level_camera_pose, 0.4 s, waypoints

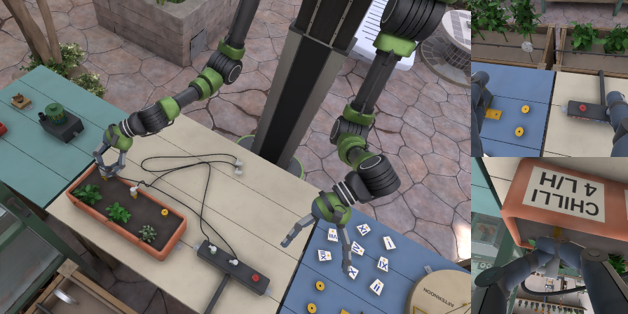R -298 893 499, -36 69 -63, 93 23 -29, 0, tips 0 -5 141, 12 -6 141, -12 19 146. L 294 704 204, -22 63 -74, -91 14 39, 126, tips 0 75 145, 12 -74 147, -12 -74 147. Base. Camera 1006, 12 83 55, 99 -14 0
R425723375464569437593523471000t500500500i500500500m500500500 L573676301478563426409514539126t500500500i500500500m500500500 B500500500

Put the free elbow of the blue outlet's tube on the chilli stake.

R427721378463569437593521469022t500485504i500524505m500503500 L574676301478563426409514539126
